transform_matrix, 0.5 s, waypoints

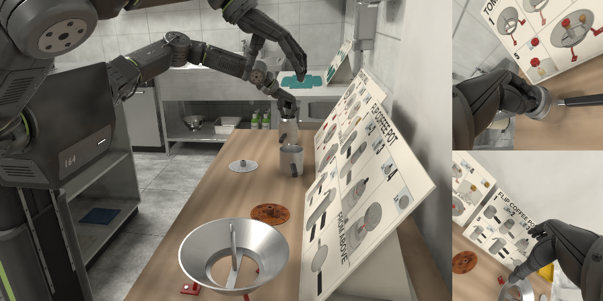R 546 9 356, 0 0 -100, 100 0 0, 81, tips 13 -10 103, 18 89 104, 3 89 105, -11 90 102, -24 88 86. L 542 594 101, 5 5 -100, -94 -33 -6, 4, tips 14 -31 104, 21 -48 105, 5 -47 105, -9 -36 47, -19 -35 43. Base. Camera 606 -607 461, -23 90 -38, 97 22 -6
right matrix: 0.000 1.000 -0.002 0.546 1.000 0.000 -0.002 0.009 -0.002 -0.002 -1.000 0.356; gripper: 0.081; thumb: 0.013 -0.010 0.103; index: 0.018 0.089 0.104; middle: 0.003 0.089 0.105; ring: -0.011 0.090 0.102; little: -0.024 0.088 0.086
left matrix: 0.336 -0.941 0.050 0.542 -0.942 -0.333 0.048 0.594 -0.029 -0.063 -0.998 0.101; gripper: 0.004; thumb: 0.014 -0.031 0.104; index: 0.021 -0.048 0.105; middle: 0.005 -0.047 0.105; ring: -0.009 -0.036 0.047; little: -0.019 -0.035 0.043
base: 0.000 0.000 0.000

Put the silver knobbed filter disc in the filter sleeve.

left matrix: 0.336 -0.941 0.049 0.542 -0.942 -0.333 0.048 0.594 -0.029 -0.062 -0.998 0.100; gripper: 0.006; thumb: 0.014 -0.029 0.104; index: 0.021 -0.049 0.106; middle: 0.005 -0.049 0.105; ring: -0.009 -0.035 0.047; little: -0.018 -0.035 0.043
